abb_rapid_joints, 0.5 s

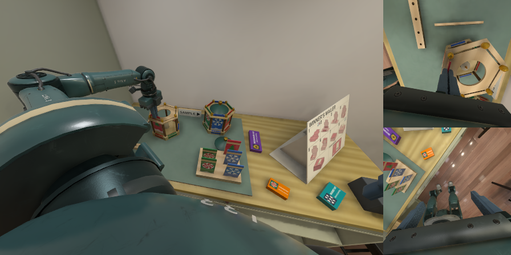R joints 119 41 -88 119 -60 97 -99, 330 -125 398, 0 0 -100, 0 -100 0, 110. L joints 92 103 -101 98 -92 81 -73, 294 580 177, 0 0 -100, 93 37 0, 2. Torso joints 481. Base. Head 48 44. Camera 84 61 593, 48 54 -69, 74 -67 0
T_ROB_R: MoveAbsJ [119.4,40.6,-88.0,119.3,-60.0,97.0,-99.0], vmax, fine, tool0;
T_ROB_R: g_MoveTo 110.0;
T_ROB_L: MoveAbsJ [91.9,102.9,-100.8,98.0,-91.8,81.2,-73.1], vmax, fine, tool0;
T_ROB_L: g_MoveTo 1.6;
Set_torso [481.4];
Set_base [0.0,0.0,0.0];
Set_head [48.0,43.9];

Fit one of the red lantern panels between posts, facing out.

T_ROB_L: MoveAbsJ [91.4,102.4,-101.3,97.6,-91.4,80.5,-73.2], vmax, fine, tool0;
T_ROB_L: g_MoveTo 0.0;
Set_base [0.0,-0.1,0.0];
